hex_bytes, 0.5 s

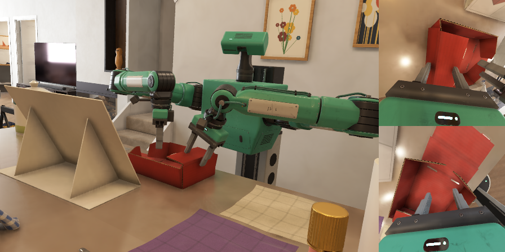R -87 277 1043, 0 100 0, -5 0 100, 56. L 36 285 942, -34 91 25, -72 -42 55, 57. Base. Camera 1286, 1 20 98, 100 -6 0

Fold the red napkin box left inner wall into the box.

8F088A7497FE7FDBD831B8008008008008008007D9800800800
